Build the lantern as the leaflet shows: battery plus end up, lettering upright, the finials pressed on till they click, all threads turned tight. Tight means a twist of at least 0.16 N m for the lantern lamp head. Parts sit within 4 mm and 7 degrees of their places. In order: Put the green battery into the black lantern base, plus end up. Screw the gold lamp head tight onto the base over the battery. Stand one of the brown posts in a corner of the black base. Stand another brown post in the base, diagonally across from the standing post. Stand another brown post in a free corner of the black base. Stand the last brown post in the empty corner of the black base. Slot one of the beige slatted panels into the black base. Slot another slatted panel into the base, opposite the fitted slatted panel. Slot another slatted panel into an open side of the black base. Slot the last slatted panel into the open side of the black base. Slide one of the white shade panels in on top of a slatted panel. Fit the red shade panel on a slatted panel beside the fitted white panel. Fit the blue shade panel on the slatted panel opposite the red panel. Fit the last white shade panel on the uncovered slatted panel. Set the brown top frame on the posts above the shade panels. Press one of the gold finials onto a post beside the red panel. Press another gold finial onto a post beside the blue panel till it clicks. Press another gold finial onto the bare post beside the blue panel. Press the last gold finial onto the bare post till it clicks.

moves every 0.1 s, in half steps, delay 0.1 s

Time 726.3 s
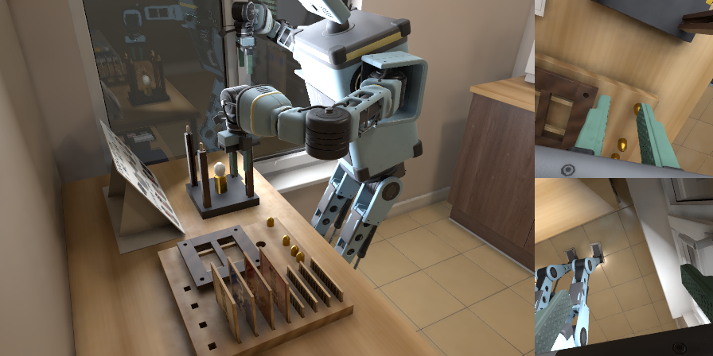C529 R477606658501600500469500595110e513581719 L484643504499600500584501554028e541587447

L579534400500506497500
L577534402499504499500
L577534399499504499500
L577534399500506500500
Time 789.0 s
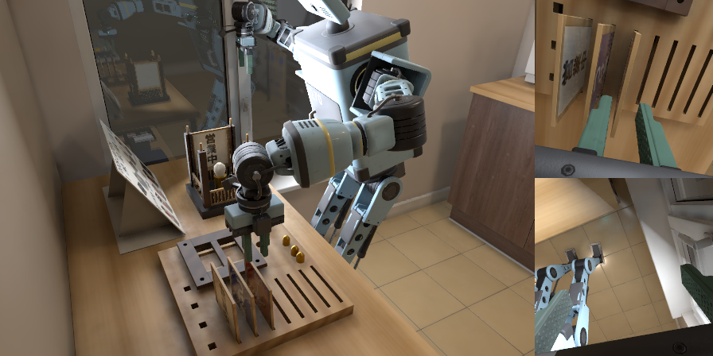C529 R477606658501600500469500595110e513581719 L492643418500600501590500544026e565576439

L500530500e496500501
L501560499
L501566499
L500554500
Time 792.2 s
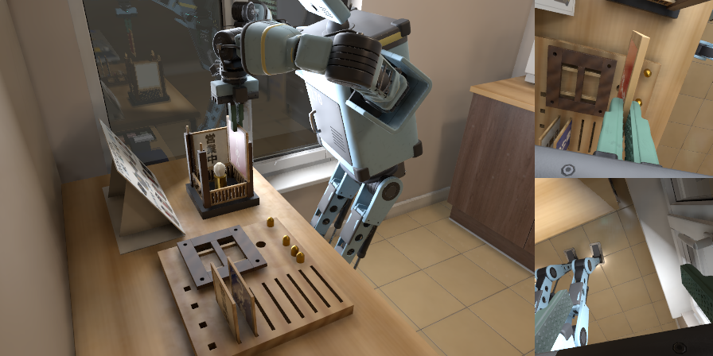C529 R477606658501600500469500595110e513581719 L478602506500600500590500543005e539547459

L479458619e444460572
L481458614e446466576
L481460612e450470577
L484468589e464474566
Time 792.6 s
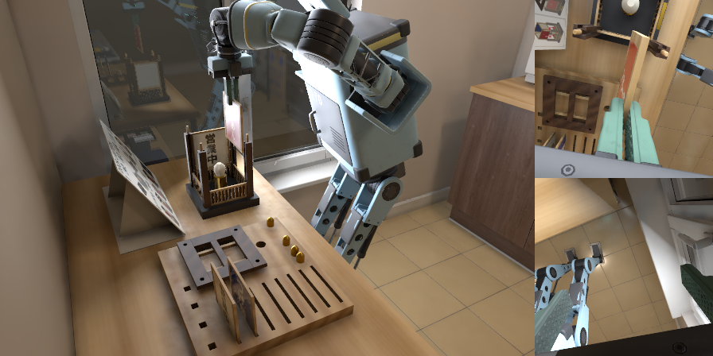C529 R477606658501600500469500595110e513581719 L473593530500600500590500543005e527539475

L490480561
L495492530
hold
hold
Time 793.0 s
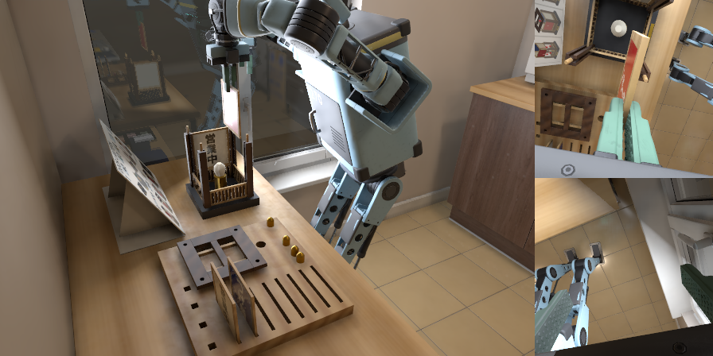C529 R477606658501600500469500595110e513581719 L472590539500600501590500543005e523537482

L499500499
hold
L501500504
L505502528
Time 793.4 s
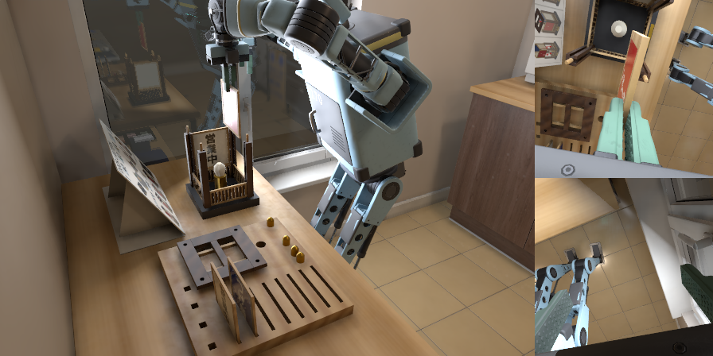C529 R477606658501600500469500595110e513581719 L472590539500600501590500543005e523537482

L509502555
L512502578e480488551
L512504584e480488556
L511518562e483496542
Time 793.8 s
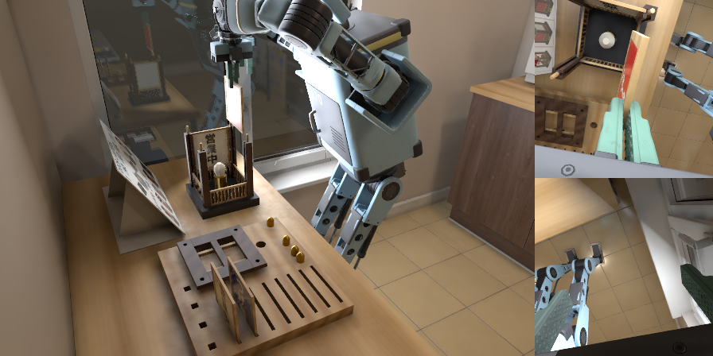C529 R477606659501600500469500595110e513581719 L474591554500600500590500543005e519535491

L507532535e487506518
L503536511e490510504
L500532503
L500520500
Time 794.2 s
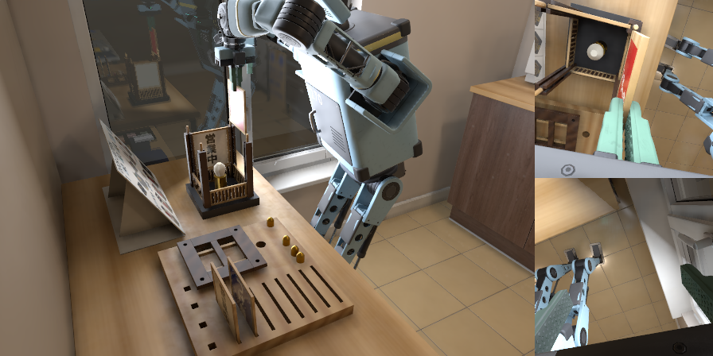C529 R477606658501600500469500595110e513581719 L475598558500600501590500543005e517537494

hold
L500500500
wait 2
L500502500
L501504499
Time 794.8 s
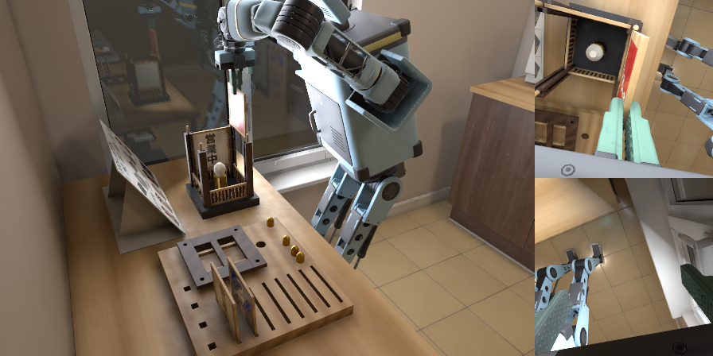C529 R477606658501600500469500595110e513581719 L475599559500600501590500543005e516537494

L501508499
L500510500
L500512500
L500512500
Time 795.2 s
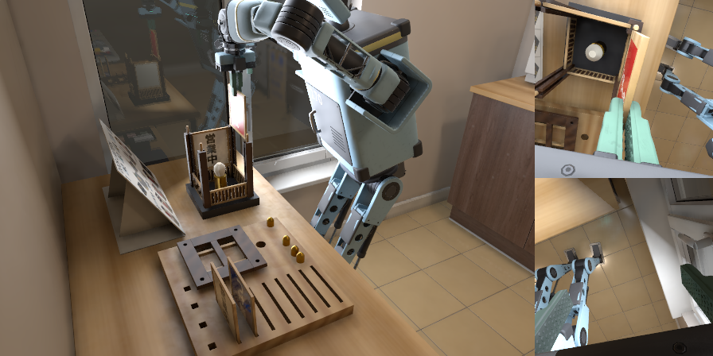C529 R477606658501600500469500595110e513581719 L475600558500600501590500543005e516538493

L500510500
L500506500
hold
hold
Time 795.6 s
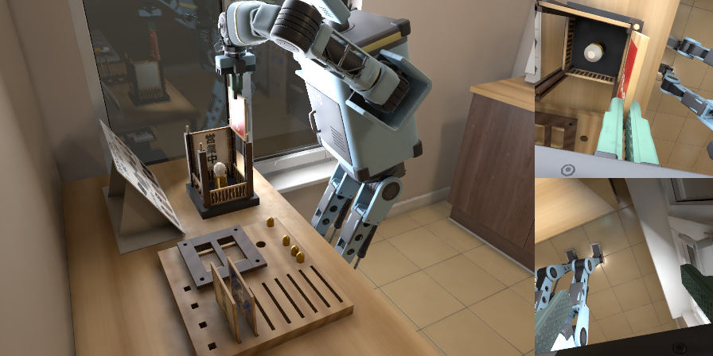C529 R477606658501600500469500595110e513581719 L475602558500600501590500543005e516539493

L500528500
L500558500e489518497
L500578500e483526500
L500580500e482528501
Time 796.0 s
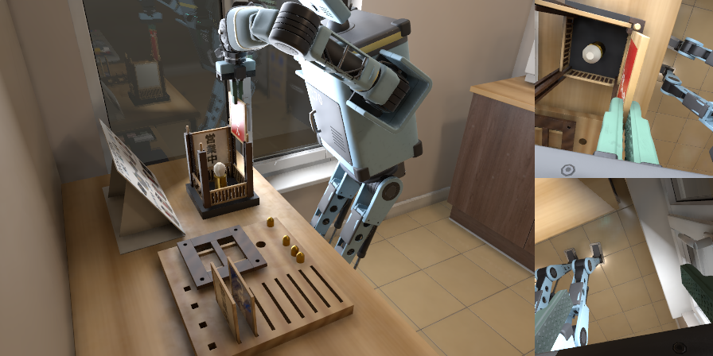C529 R477606658501600500469500595110e513581719 L475610558500600501590500543005e513542493

L500582500e479532501
L500576500e482530504
L500572500e483530503
L500564500e483532503
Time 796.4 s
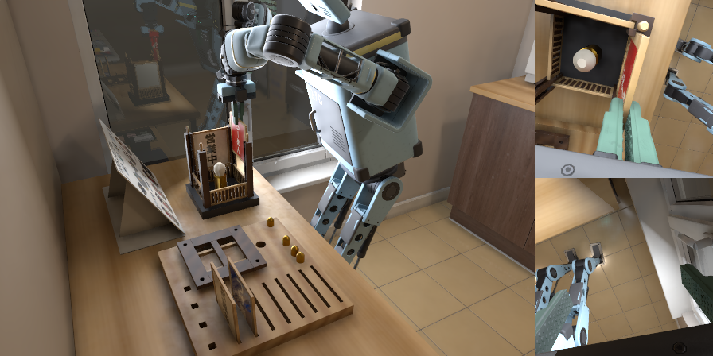C529 R477606658501600500469500595110e513581719 L476628558500600501590499543005e509549494

L500546500e487524504
L500536500e491516503
L500516500
hold
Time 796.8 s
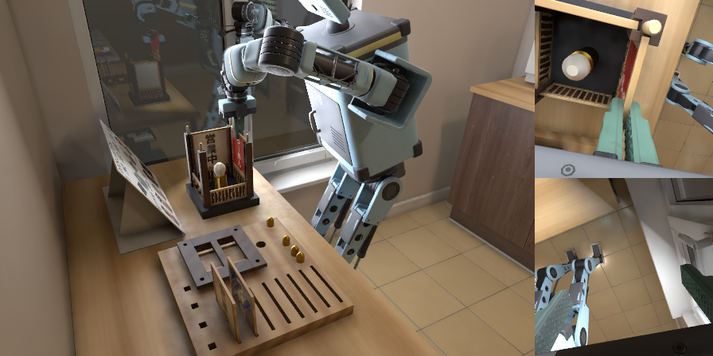C529 R477606658501600500469500595110e513581719 L475637559500600501590499543005e507553495

hold
hold
hold
L500500500
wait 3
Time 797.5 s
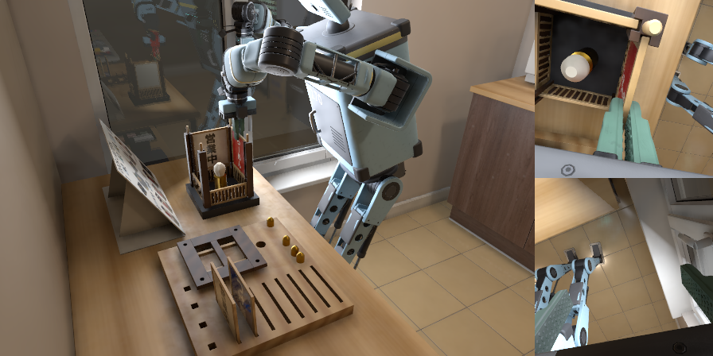C529 R477606658501600500469500595110e513581719 L476637559500600501590499543005e507553495

L500500500500500500521
hold
hold
hold
L499486499
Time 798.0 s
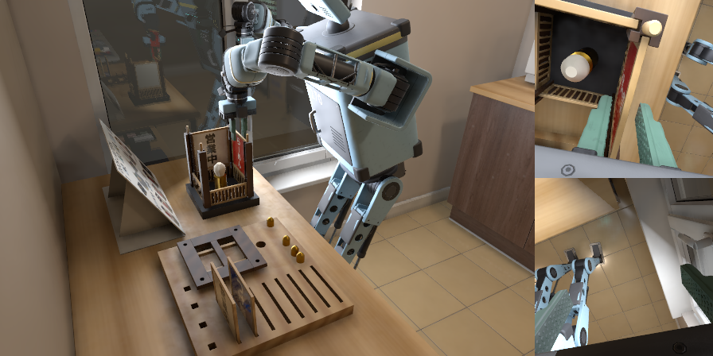C529 R477606658501600500469500595110e513581719 L476637559500600501590499543026e507553495

L500452497
L502426479
L506424438e543464444
L507440398e556476417
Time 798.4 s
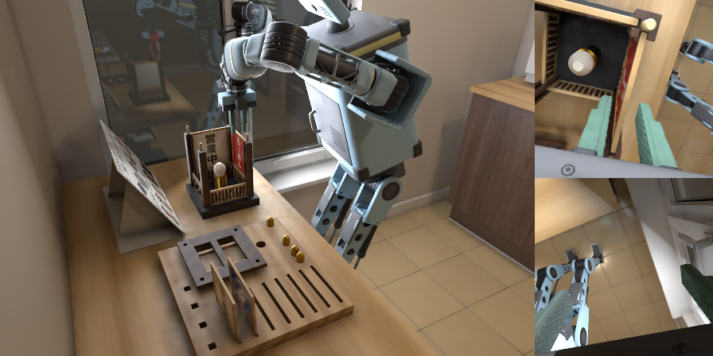C529 R477606659501600500469500595110e513581719 L476626555500600501590500543026e512547488

L507458376e563488410
L507478370e566502407
L508492369e567514412
L507500364499500499500e570518417
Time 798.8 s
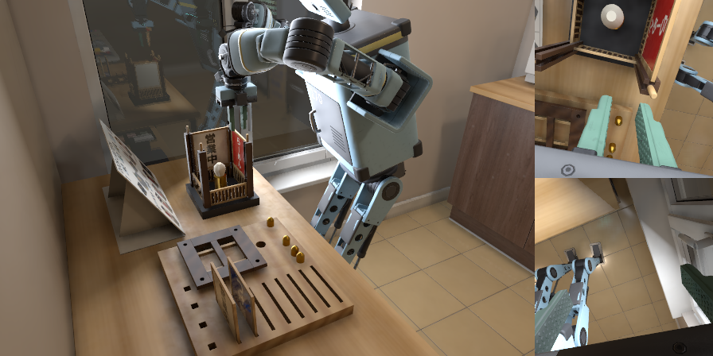C529 R477606658501600500469500595110e513581719 L477618529500600501590500543026e527547468

L507510367e564526428
L507516367e566534433
L508528369e560540441
L507530370e560536450
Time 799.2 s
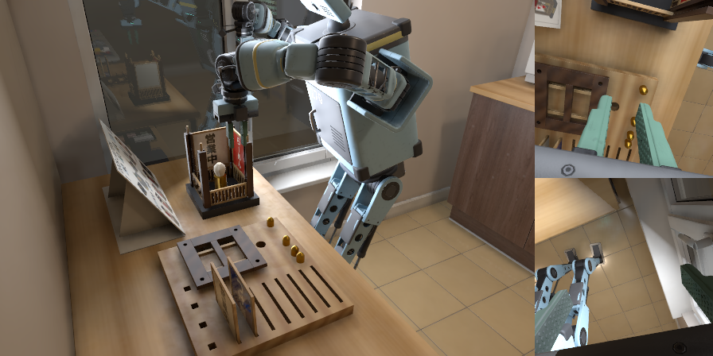C529 R477606658501600500469500595110e513581719 L479621500500600501591499543026e541554453

L507528370e557532458
L508532371499498499500e553534465
L508534371e544536471
L505532371e537530478
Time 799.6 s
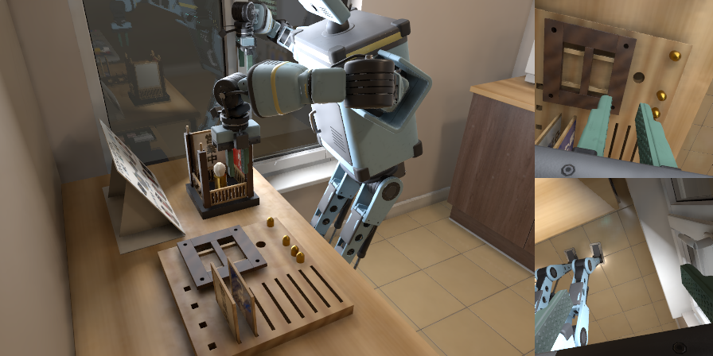C529 R477606658501600500469500595110e513581719 L480628472500600501590499543026e553561445

L507536373e530532482
L507532373e523528486
L508532371
L507534373
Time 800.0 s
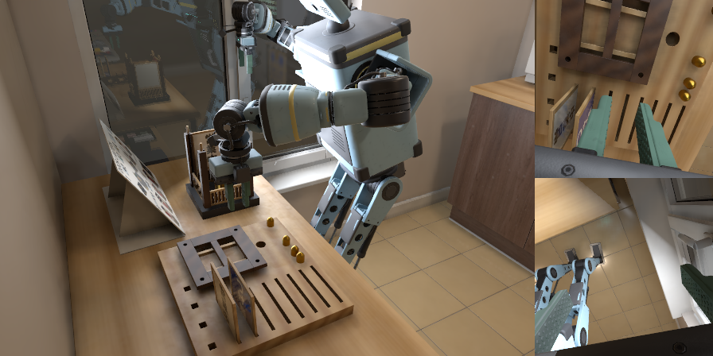C529 R477606658501600500469500595110e513581719 L482635444500600501590499543026e558568442

L505530374
L505530385
L504524412
L501514443
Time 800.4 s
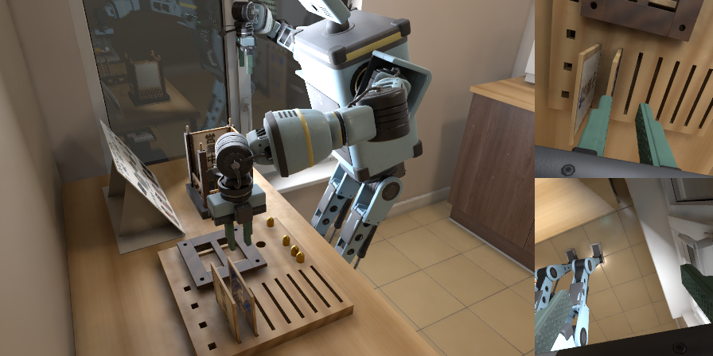C529 R477606658501600500469500595110e513581719 L484642418501600501590499543026e555574442

L497504475
L497500494
hold
L499500501500500500500
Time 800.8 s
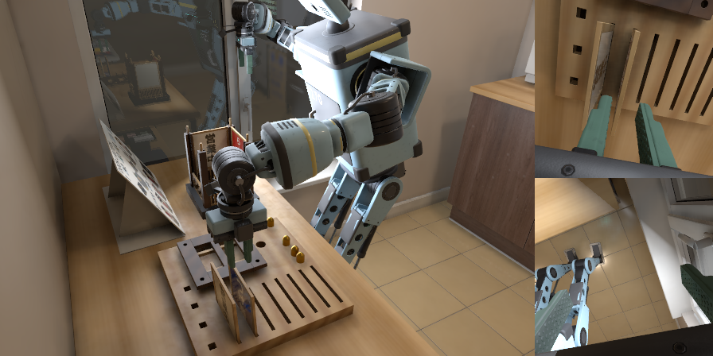C529 R477606658501600500469500595110e513581719 L484643413500600500590500543026e554575442

hold
hold
L499530501
L499560501500498500500
